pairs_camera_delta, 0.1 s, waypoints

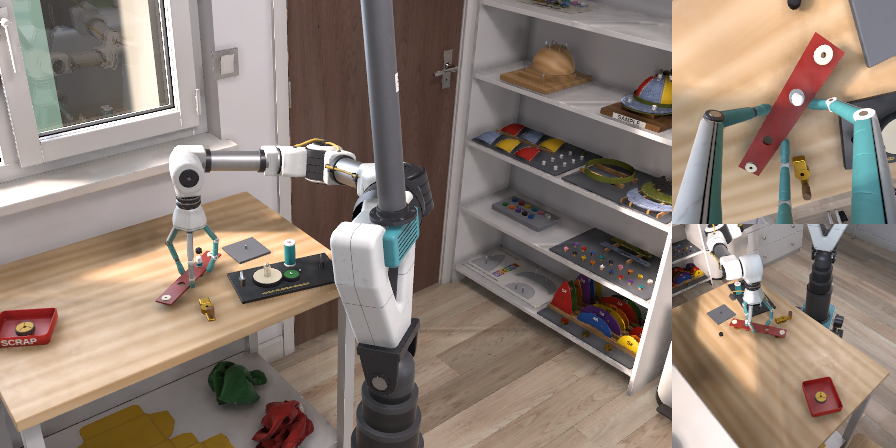R -372 128 1914, -5 87 49, 93 22 -30, 68, tips 0 -29 201, 39 25 199, -39 25 200. Base. Camera 1854, 1 -87 -49

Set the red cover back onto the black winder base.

position x=+0 y=-30 z=-16 rotation rx=-0.2 ry=+0.0 rz=+0.0 grip=-15 thumb thumb_x=+0 thumb_y=+5 thumb_z=-1 index index_x=-1 index_y=-4 index_z=+0 middle middle_x=+1 middle_y=-4 middle_z=+0 | base forward=+0 left=+1 turn_left=+0.0
